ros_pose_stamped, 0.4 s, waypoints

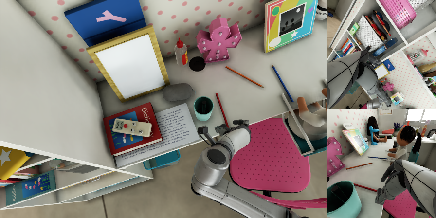R 494 -544 820, 37 -44 -82, -75 -66 1, 12, tips 16 30 122, 18 71 123, 7 47 81, -11 43 72. L 587 12 1405, -17 -97 -18, -96 12 27, 104, tips 9 10 133, 25 -112 135, 7 -113 135, -11 -113 131. Camera 493 -305 1618, 27 -23 -94, -88 -46 -14
right_pose: {position: {x: 0.4939, y: -0.5438, z: 0.8199}, orientation: {x: 0.870, y: -0.391, z: 0.271, w: 0.128}}
right_gripper: {position: 0.0124}
right_thumb: {thumb_x: 0.0164, thumb_y: 0.0304, thumb_z: 0.1221}
right_index: {index_x: 0.0178, index_y: 0.0711, index_z: 0.1234}
right_middle: {middle_x: 0.0071, middle_y: 0.0469, middle_z: 0.0805}
right_ring: {ring_x: -0.0106, ring_y: 0.0431, ring_z: 0.0716}
left_pose: {position: {x: 0.5868, y: 0.0117, z: 1.4054}, orientation: {x: 0.569, y: -0.515, z: 0.340, w: 0.543}}
left_gripper: {position: 0.1037}
left_thumb: {thumb_x: 0.0088, thumb_y: 0.0099, thumb_z: 0.1331}
left_index: {index_x: 0.0249, index_y: -0.1125, index_z: 0.1348}
left_middle: {middle_x: 0.0065, middle_y: -0.1125, middle_z: 0.1353}
left_ring: {ring_x: -0.0114, ring_y: -0.1132, ring_z: 0.1313}

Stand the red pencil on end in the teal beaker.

right_pose: {position: {x: 0.5013, y: -0.5558, z: 0.7654}, orientation: {x: 0.868, y: -0.396, z: 0.272, w: 0.124}}
right_thumb: {thumb_x: 0.0165, thumb_y: 0.0308, thumb_z: 0.1223}
right_index: {index_x: 0.0176, index_y: 0.0710, index_z: 0.1234}
right_middle: {middle_x: 0.0071, middle_y: 0.0470, middle_z: 0.0807}
right_ring: {ring_x: -0.0106, ring_y: 0.0431, ring_z: 0.0718}
left_pose: {position: {x: 0.5864, y: 0.0117, z: 1.4054}, orientation: {x: 0.569, y: -0.515, z: 0.340, w: 0.543}}
